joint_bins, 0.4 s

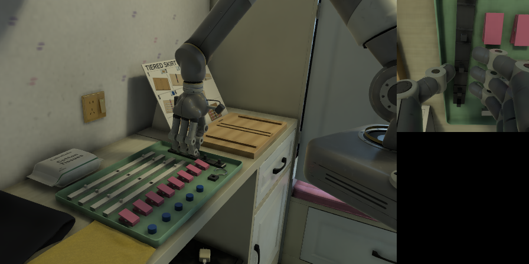R joints -11 34 15 108 -25 46 -94, 540 202 43, 0 0 -100, -44 90 0, 21, tips 0 -24 176, 30 21 178, 0 21 178, -30 21 178. Torso joints 754. Base. Camera -227 649 418, 80 -49 -34, -51 -86 2

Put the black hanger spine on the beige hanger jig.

127 132 126 128 128 123 133 36 128 128 128 128 128 128 128 128 128 128 128 128 128 128 128 128
